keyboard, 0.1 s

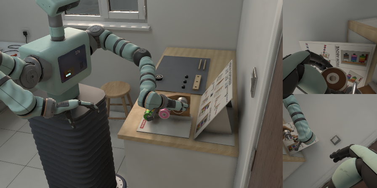R -220 535 759, 48 87 14, 83 -50 24, 81, tips 13 -10 103, 18 89 104, 3 90 105. L 137 694 1037, 26 63 73, -96 8 26, 50, tips 12 -8 104, 18 -70 105, 3 -72 105. Base. Camera 875, -2 51 86, 100 5 0

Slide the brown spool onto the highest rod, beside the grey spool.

L> d1 f14 i1 x15
